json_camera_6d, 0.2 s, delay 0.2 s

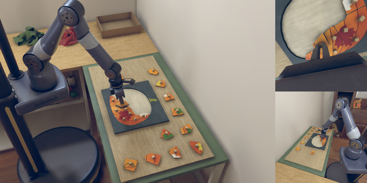R -90 53 1509, 15 71 69, 25 65 -72, 11. Base. Camera 1915, 0 -74 -67
{"arm": {"position": [-0.090, 0.053, 1.509], "rotation": [0.957, -0.278, 0.083, 0.251, 0.649, -0.719], "gripper": 0.011}, "base": [0.000, 0.000, 0.000]}

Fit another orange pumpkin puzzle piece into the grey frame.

{"arm": {"position": [-0.091, 0.058, 1.513], "rotation": [0.964, -0.260, 0.051, 0.217, 0.661, -0.719], "gripper": 0.000}, "base": [0.000, 0.000, 0.000]}
